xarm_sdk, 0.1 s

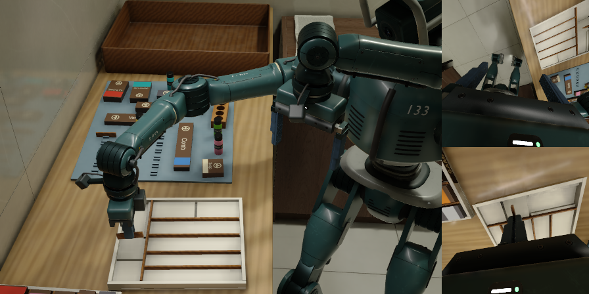R 590 -357 79, -1 0 -100, -80 -60 1, 4. L 415 -44 348, 0 0 -100, 0 -100 0, 110. Base. Camera 1110 297 956, -62 -48 -62, -61 80 0
right.set_servo_cartesian([590.2, -356.9, 78.9, 179.5, 0.6, -52.8])
right.set_gripper_position(29)
left.set_servo_cartesian([414.7, -43.9, 347.6, -180.0, 0.0, 0.1])
left.set_gripper_position(850)
base.move(0.0, 0.0, 0.0)

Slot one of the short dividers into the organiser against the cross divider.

right.set_servo_cartesian([610.3, -344.7, 68.4, 180.0, 0.5, -52.8])
right.set_gripper_position(0)
left.set_servo_cartesian([414.4, -44.1, 347.8, -180.0, 0.0, 0.1])
base.move(0.2, 0.1, 0.0)
